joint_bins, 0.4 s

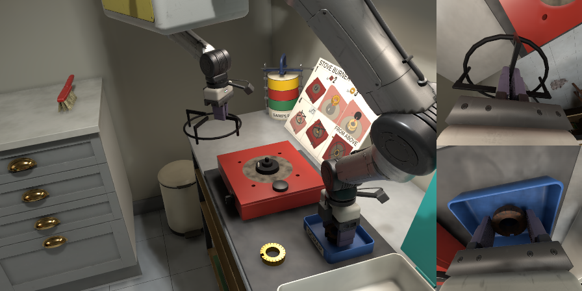R joints 18 41 -85 87 28 -51 86, 244 -246 799, 0 0 -100, -33 -95 0, 60. L joints 35 54 -98 121 31 -67 19, 231 232 960, 0 0 -100, -90 -44 0, 6. Torso joints 629. Base. Camera -327 -699 1460, 43 76 -49, 83 -54 -10

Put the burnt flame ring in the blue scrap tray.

127 125 128 122 128 131 127 136 128 128 128 128 128 128 128 0 128 128 128 128
